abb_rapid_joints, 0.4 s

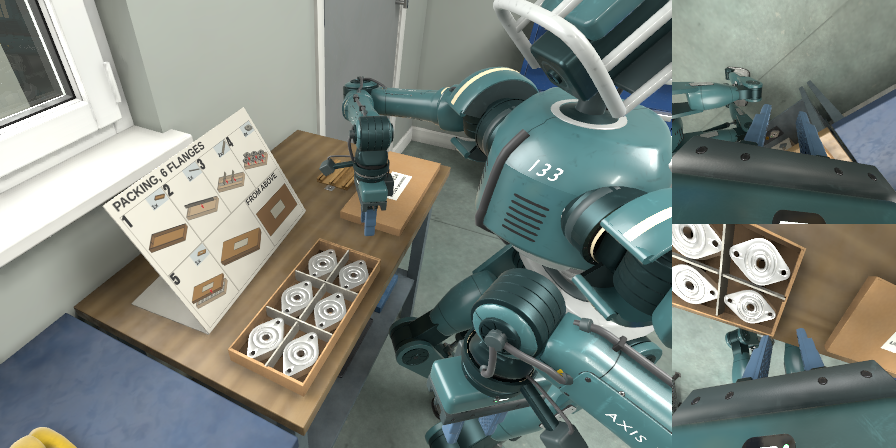R joints 73 52 -71 137 87 -101 88, 302 -171 113, 0 1 -100, -9 -100 -1, 36. L joints 90 79 -73 133 102 -102 -34, 310 298 180, 0 0 -100, 100 0 0, 36. Torso joints 256. Base. Camera 515 497 679, -16 -76 -63, -98 21 0
T_ROB_R: MoveAbsJ [73.0,52.4,-70.6,137.4,87.5,-100.9,88.4], vmax, fine, tool0;
T_ROB_R: g_MoveTo 35.7;
T_ROB_L: MoveAbsJ [89.8,78.5,-73.1,133.0,101.8,-102.2,-34.4], vmax, fine, tool0;
T_ROB_L: g_MoveTo 36.3;
Set_torso [255.7];
Set_base [0.0,0.0,0.0];

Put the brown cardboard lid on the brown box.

T_ROB_R: MoveAbsJ [73.1,53.0,-70.4,137.9,87.8,-100.9,86.8], vmax, fine, tool0;
T_ROB_L: MoveAbsJ [89.8,78.6,-73.1,133.1,101.8,-102.2,-34.4], vmax, fine, tool0;
Set_base [-0.5,0.0,-0.1];
